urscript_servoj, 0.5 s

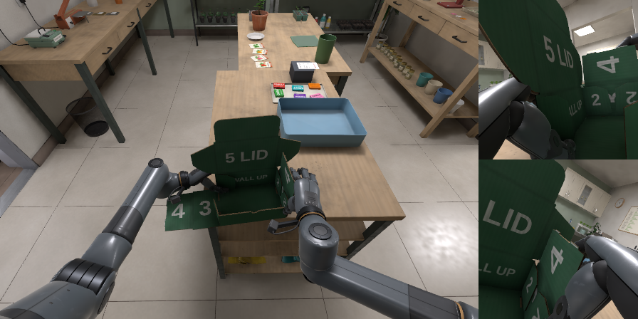R joints 3 53 -56 121 -43 -63 109, 488 -154 884, 54 10 -83, 82 -27 50, 96, tips 17 -14 121, 30 110 122, 6 107 125, -18 107 121. L joints 22 16 -11 63 108 -63 -65, 574 36 811, -6 -81 -58, -60 50 -63, 51, tips 20 -21 123, 27 -89 124, 6 -86 124, -16 -87 121. Torso joints 686. Base. Head 0 49. Camera 126 -1 1439, 66 0 -75, 0 -100 0
servoj([0.0466, 0.9243, -0.9732, 2.1154, -0.7420, -1.0944, 1.8965]) # right
rq_move(0) # right
set_thumb([0.017, -0.014, 0.121]) # right
set_index([0.030, 0.110, 0.122]) # right
set_middle([0.006, 0.107, 0.125]) # right
set_ring([-0.018, 0.107, 0.121]) # right
servoj([0.3866, 0.2756, -0.1864, 1.1035, 1.8873, -1.1039, -1.1274]) # left
rq_move(121) # left
set_thumb([0.020, -0.021, 0.123]) # left
set_index([0.027, -0.089, 0.124]) # left
set_middle([0.006, -0.086, 0.124]) # left
set_ring([-0.016, -0.087, 0.121]) # left
set_torso([0.686])
set_base([0.000, 0.000, 0.0000])
set_head([0.0000, 0.8498])

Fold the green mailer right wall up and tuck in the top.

servoj([0.0528, 0.9190, -0.9739, 2.1129, -0.7353, -1.0979, 1.8892]) # right
set_thumb([0.018, -0.009, 0.122]) # right
set_index([0.029, 0.106, 0.123]) # right
servoj([0.3844, 0.2724, -0.1834, 1.0729, 1.8845, -1.1136, -1.1519]) # left
rq_move(14) # left
set_thumb([0.010, 0.020, 0.117]) # left
set_index([0.027, -0.087, 0.124]) # left
set_middle([0.006, -0.086, 0.125]) # left
set_torso([0.685])
set_base([0.000, 0.000, 0.0005])
